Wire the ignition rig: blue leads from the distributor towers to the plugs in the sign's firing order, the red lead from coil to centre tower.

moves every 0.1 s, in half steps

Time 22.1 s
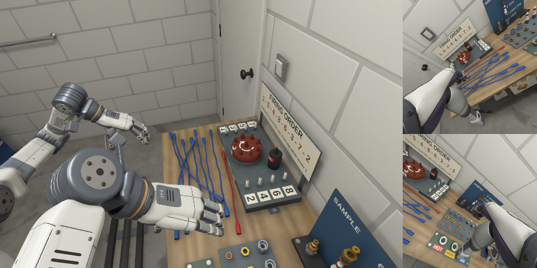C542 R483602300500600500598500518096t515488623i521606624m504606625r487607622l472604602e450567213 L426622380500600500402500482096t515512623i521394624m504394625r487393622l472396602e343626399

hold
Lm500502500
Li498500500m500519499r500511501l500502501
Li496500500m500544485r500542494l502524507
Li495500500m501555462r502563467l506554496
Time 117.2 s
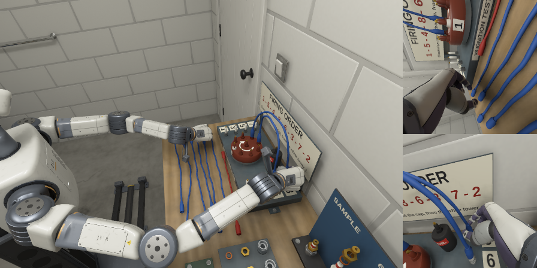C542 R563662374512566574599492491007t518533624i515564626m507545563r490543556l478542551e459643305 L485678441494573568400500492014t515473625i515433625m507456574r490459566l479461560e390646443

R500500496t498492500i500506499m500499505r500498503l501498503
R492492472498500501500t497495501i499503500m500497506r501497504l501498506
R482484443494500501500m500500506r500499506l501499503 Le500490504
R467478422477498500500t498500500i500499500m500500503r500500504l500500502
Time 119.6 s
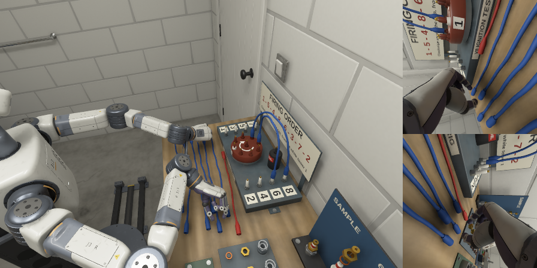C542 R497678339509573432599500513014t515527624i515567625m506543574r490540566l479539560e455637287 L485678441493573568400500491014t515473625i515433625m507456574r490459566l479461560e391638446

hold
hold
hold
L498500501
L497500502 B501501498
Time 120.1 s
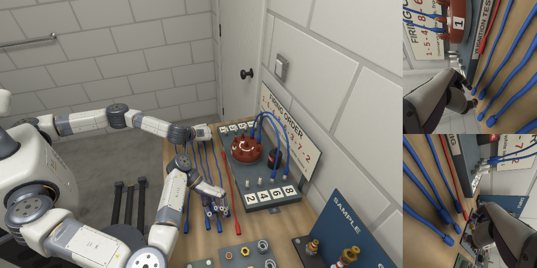C542 R497678340509573432599500513014t515527624i515567625m506543574r490540566l479539560e455638287 L485678441494573568400500491014t515473625i515433625m507456574r490459566l479461560e391638446

R502500503 L495500503 B502503496
R504500507500498500500 L496500505500498500500 B502504494
R503500510500496500500 L492500507500496500500 B502506492
R503500510500496500500 L491500508500494500500 B503507490
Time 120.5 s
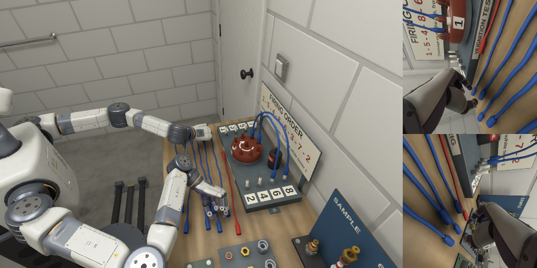C542 R497678340509573432599500513014t515527624i515567625m506543574r490540566l479539560e454638288 L485678441494573568400500491014t515473625i515433625m507456574r490459566l479461560e392638448

R505500509500494500500 L488500507500494500500 B504508488
R507500512500494500500 L488502512500494500500 B504509486
R508500514500494500500 L487500513500494500500 B504511485
R508498516500494500500 L486498511500494500500 B504512484
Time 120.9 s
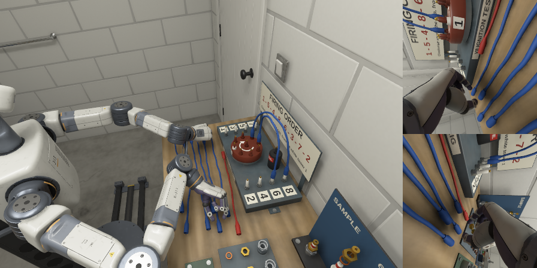C542 R497678340508573432599500513014t515527624i515567625m506543574r490540566l479539560e451638288 L485678442494573568400500491014t515473625i515433625m507456574r490459566l479461560e394639451

R509498515500492500500 L484500512500492500500 B505513483
R512500516500492500500 L484502512500492500500 B505514481
R515502517500492500500 L485502514500492500500 B505514480
R511500519500492500500 L483500515500492500500 B505515479
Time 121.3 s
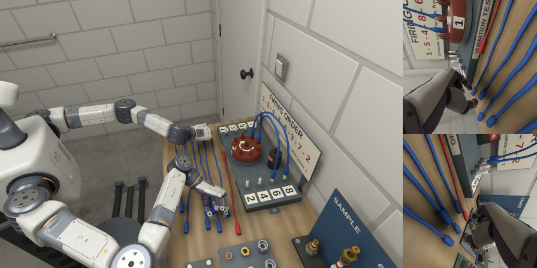C542 R497678340508573432599500512014t515527624i515567625m506543574r490540566l479539560e447638290 L485678442494573568400500491014t515473625i515433625m507456574r490459566l479461560e397639456

R512500521500490500500 L483500515500490500500 B505516478
R514500520500490500500 L484500517500490500500 B505516478
R516500518502490499500 L485500518500490500500e497494511 B504516478
R516502518502490499500 L486500515500492500500 B504516478
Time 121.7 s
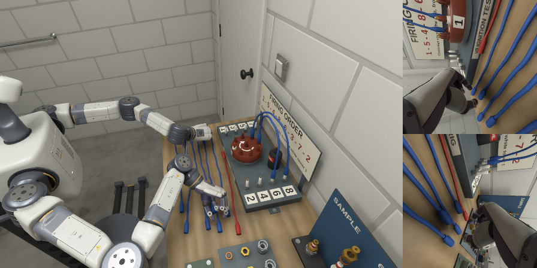C542 R497678340509573432599500513014t515527624i515567625m506543574r490540566l479539560e441638291 L485678442494573568400500491014t515473625i515433625m507456574r490459566l479461560e400639460

R514500520500490500500 L485498514500492500500 B504516478
R517500520500492500500 L488500514500492500500 B504516479
R516500518500492500500 L489500516500490500500 B504516480
R518500517500492500500 L489500516500490500500 B503515481
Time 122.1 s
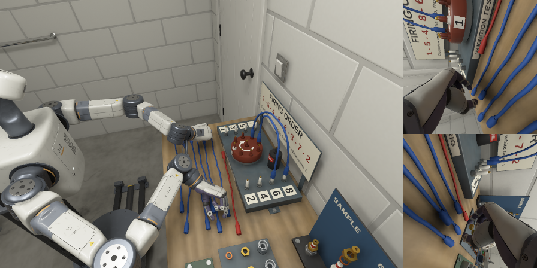C542 R497678340509573432599500513014t515527624i515567625m506543574r490540566l479539560e436638293 L485678442494573568400501490014t515473625i515433625m507456574r490459566l479461560e404639465

R517500516500492500500 L489500513500492500500 B502514481
R515500517500492500500 L488500512500494500500 B502514482
R514500515500492500500 L491500512500494500500 B502513483
R514500515500494500500 L494502513500494500500 B502511485
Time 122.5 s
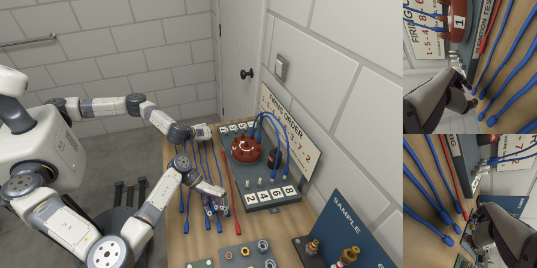C542 R497678340509573432599500513014t515527624i515567625m506543574r490540566l479539560e431638295 L485678442494573568400501491014t515473625i515433625m507456574r490459566l479461560e407640468

R512500512500494500500 L495500510501494502500 B501510487
R511502510e506490506 L494500506501494502500 B500509488
R508500509500496500500e505490504 L494498506500496500500 B501508490
R508498509e503498505 L497500507 B501506492
